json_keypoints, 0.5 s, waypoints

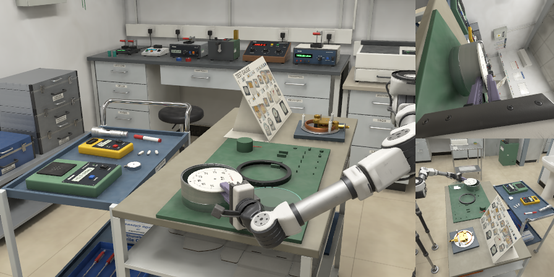R 693 378 88, 70 -72 0, 0 -1 100, 12. Base. Camera 341 1399 632, 34 -87 -35, -93 -36 -2
{"arm": {"points": [609.4, 463.8, 88.8, 693.1, 377.9, 72.5, 693.1, 377.7, 104.1]}, "base": [0.0, 0.0, 0.000]}

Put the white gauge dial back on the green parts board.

{"arm": {"points": [609.6, 463.5, 90.0, 693.4, 377.7, 79.4, 693.4, 377.6, 99.4]}}
